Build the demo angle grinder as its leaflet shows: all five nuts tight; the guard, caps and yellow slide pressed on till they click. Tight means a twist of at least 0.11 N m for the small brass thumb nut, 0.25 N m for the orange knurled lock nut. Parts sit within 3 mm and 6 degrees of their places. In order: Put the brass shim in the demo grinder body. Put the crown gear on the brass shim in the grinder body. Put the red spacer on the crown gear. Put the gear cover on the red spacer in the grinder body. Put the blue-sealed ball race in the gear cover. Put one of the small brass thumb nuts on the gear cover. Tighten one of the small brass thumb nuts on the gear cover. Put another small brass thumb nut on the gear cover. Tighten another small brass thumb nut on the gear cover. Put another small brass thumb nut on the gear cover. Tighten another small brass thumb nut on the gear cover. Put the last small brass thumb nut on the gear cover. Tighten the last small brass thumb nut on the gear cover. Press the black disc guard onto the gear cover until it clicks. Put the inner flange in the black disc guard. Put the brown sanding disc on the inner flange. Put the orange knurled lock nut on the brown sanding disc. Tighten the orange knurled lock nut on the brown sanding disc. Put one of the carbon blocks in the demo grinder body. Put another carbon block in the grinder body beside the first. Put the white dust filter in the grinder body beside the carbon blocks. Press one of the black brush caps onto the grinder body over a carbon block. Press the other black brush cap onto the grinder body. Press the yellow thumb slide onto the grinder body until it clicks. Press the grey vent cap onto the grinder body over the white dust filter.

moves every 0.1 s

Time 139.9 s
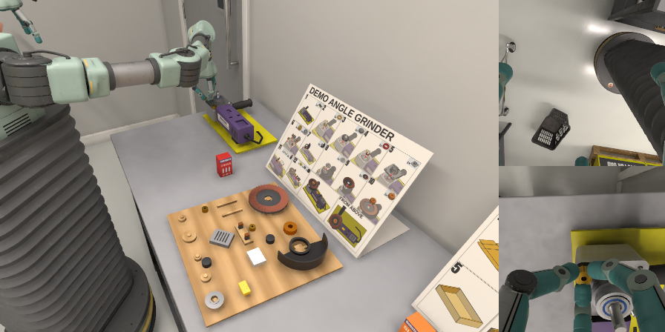C537 R461636548500600500600500495011t500489645i513507646m488508645e455580477 L306576540500600500595500468142t500582647i571459647m429459647e239538533

R499502499t500515492i478489486m522488486
Rt500505497i492497496m508496496
Rt500499500i501501500m499501500
Rt500497500i502502500m498501500
Rt500497500i503502500m498502500
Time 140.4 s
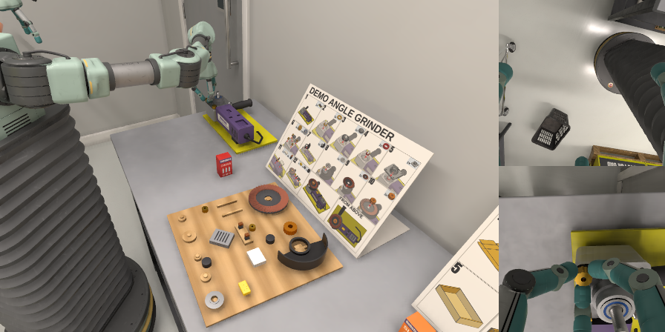C537 R461637548500600500600500495016t500486646i515508646m485509646e455580477 L306577540500600500595500468142t500582647i571459647m429459647e239538533

Rt500496500i503502500m498502500
hold
Ri501501500m499501500
R500497498t500498500m500499500
R500490498t500498500m499499500
R501484498t500502501i497499501m502497501
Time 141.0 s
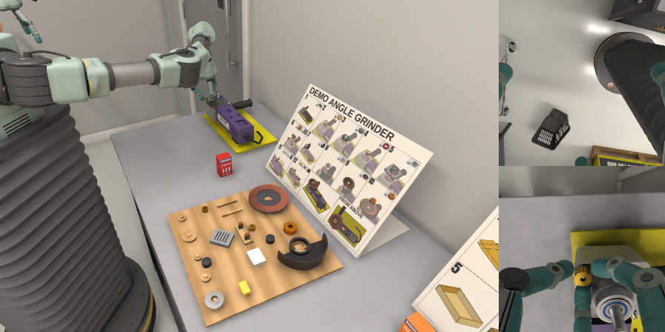C537 R461636548500600500600500495022t500482646i517510646m484511646e455580477 L306577540500600500595500468142t500582647i571459647m429459647e239538533

R501486499i497498501m503497501
Rt500504500i496498500m504498500
R499498499499500500500t500505500i495497500m505497500
Rt500505500i495497500m505497500
Rt500504500i495497500m505497500
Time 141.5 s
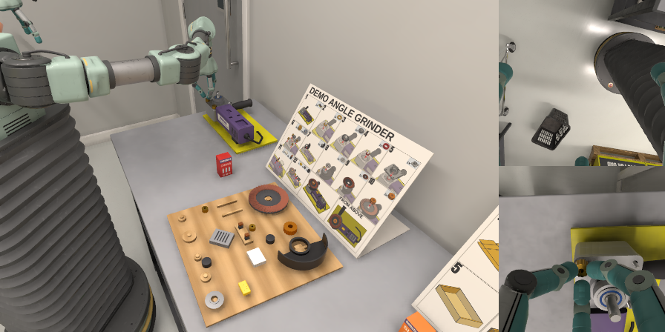C537 R461633548500600500600500495010t500488646i512507647m489507647e455577477 L306577540500600500595500468142t500582647i571459647m429459647e239538533

Rt500503499i495497498m505497498
R499498498t500508497i489494494m511494494
R499499498t500501499i497498498m503498498
R500505498t500504498i494497497m506497497
R500511499500504500500t500499501i502501501m498501501
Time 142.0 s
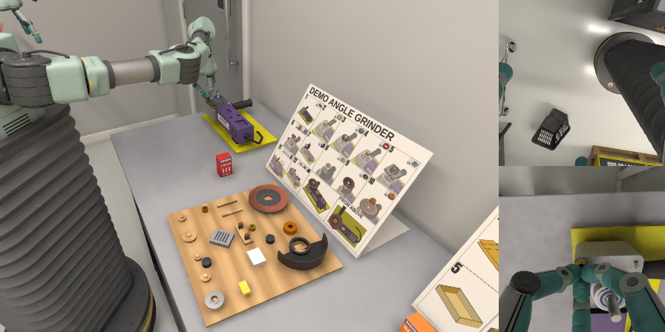C537 R461633548500600500600500495000t500491645i507503645m493503645e455578477 L306576540500600500595500468142t500582647i571459647m429459647e239538533

R499510499500522500500
R499507499500542500500
R499507499500555500500m498502502
R500507499500559500500m498501502e497507503
R500507499500560500500e498503502
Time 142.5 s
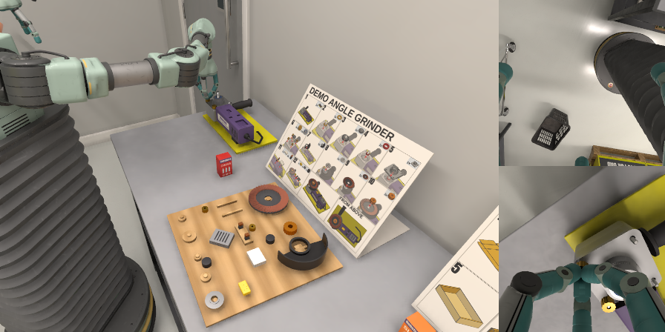C537 R461634548500600500578500437000t500491646i507504645m494504645e455580477 L305577540500600500595500468142t500582647i571459647m429459647e239538533

R500507498500560500500m497501503e498504503
R500507498500560500500t500499501e498504503
R500507499500561500500e497506503
R500508498499561500500i501503502m495501503e497503503
R500508498500561501500t500501499m494500503e498504501
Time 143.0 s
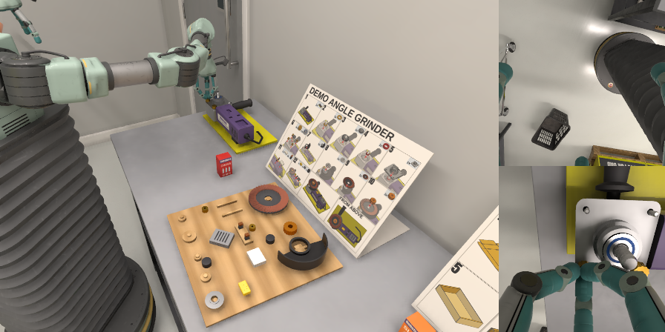C537 R461634548501600500492500400001t500490647i508502645m495505645e455579478 L305577540500600500595500468142t500582647i571459647m429459647e239538533

R500508498500561501500i501504502e498503502
R500508498500561500500m493500504
R500507498499560500500i501506503m492500504e497503501
R499508498499560500500
R499508498500561500500i501507503m491501504e498504502
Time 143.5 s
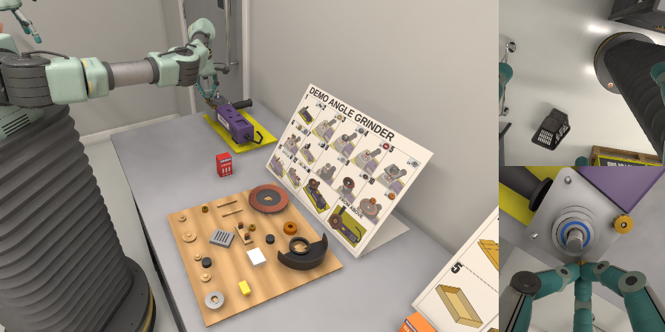C537 R461634548500600500413501450001t500490647i507502645m495505646e455579477 L306576540500600500595500468142t500582647i571459647m429459647e239538533

R499508498500561500500i502508503m490500504
R499508498500560500500t500501500e498504502
R499508499500560501500i502509504m489501505
R499508499499560501500i502510504e496505503
R499508499499561501500i502510504m489502505e496505503
